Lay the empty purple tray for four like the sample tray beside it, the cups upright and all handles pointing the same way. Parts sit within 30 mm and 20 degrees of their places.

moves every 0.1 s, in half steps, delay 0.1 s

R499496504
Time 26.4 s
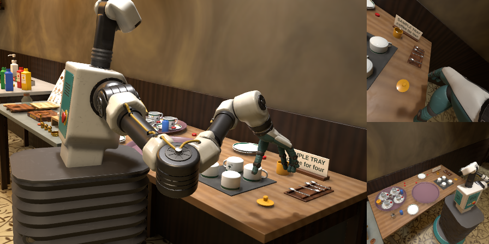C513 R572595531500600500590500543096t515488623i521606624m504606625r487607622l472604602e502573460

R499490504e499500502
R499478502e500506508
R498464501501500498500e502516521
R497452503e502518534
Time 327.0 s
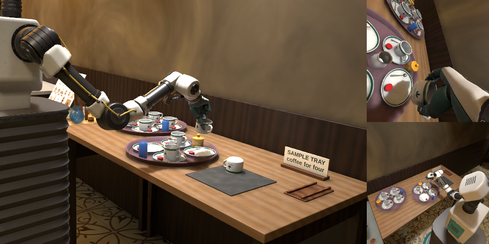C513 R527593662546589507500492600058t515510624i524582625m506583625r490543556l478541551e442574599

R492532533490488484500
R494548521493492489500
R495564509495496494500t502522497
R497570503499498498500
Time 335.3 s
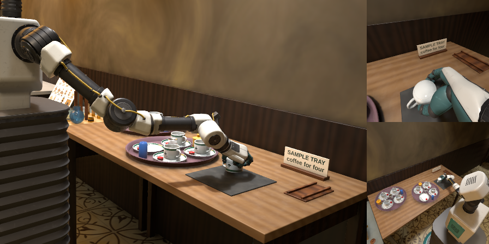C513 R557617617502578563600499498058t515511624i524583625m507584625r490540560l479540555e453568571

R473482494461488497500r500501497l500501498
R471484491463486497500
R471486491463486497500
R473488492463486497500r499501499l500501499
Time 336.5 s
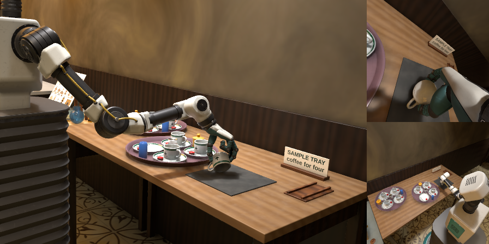C513 R542613609502599485596502527058t515511624i524583625m507584625r490543556l478542551e445576577

R471502491463486497500
R471506491464488495500
R471506491462488495500
R473506492463488497500
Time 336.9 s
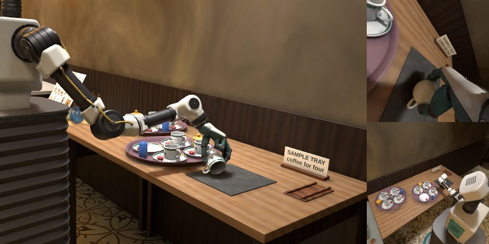C513 R537614606507591460593508535058t515511624i524583625m507584625r490543556l478542551e440580581

R478508496465488498500
R484512497468488496500
R489516501470490497500
R493514502474492496500
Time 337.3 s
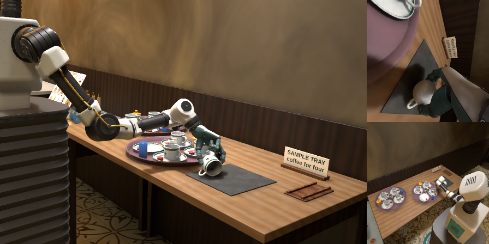C513 R533617604514578439590516540058t515511624i524583625m507584625r490543556l478542551e436583586

R495508503484494497500
hold
hold
hold
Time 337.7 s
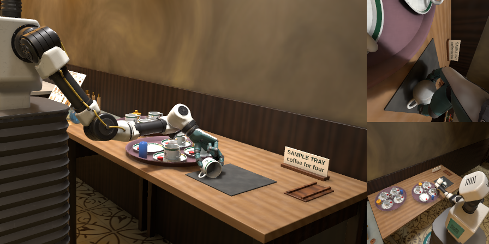C513 R532619604518569430589519542058t515511624i524583625m507584625r490543556l478542551e434583589

hold
hold
R500496500
hold
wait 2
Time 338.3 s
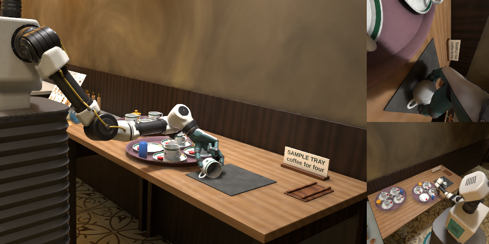C513 R533619604518569430589519542059t515510625i524583625m507584625r490543556l478542551e434583589

Rt500510500i500495500m500495500
Rt500499500i500499500m500499500
Rt500498500i500502500m500502500
Rt500497500i500504500m500504500
Rt500491500i500510500m500510500r500499502l500499501
Rr500497503l501498505
Rt500494500i500505500m500505500r500498506l500499503
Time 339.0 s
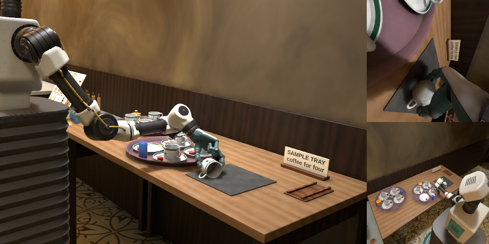C513 R533619604518569430589519542073t515503625i524591626m507591625r490542557l478541552e434583589

Rr500499504l501498503
R498494499507502504500l501498503
R499490496520506510500t500501500r500500502
R502486492531508514500r500500502l500500502
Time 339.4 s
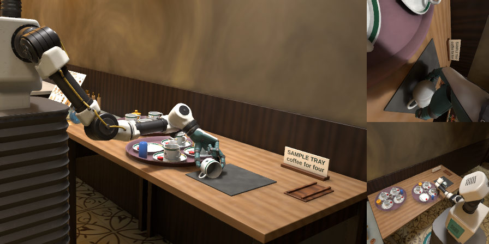C513 R533619604514574435589520541079t515500625i524593626m507594625r490540562l479538557e435583587

R502486492535508515500r500500502l500500502
R504486493535506517500r500500502
R502486492535506517500r500500502l500500501
R502486492535508517500r500500502l500501501
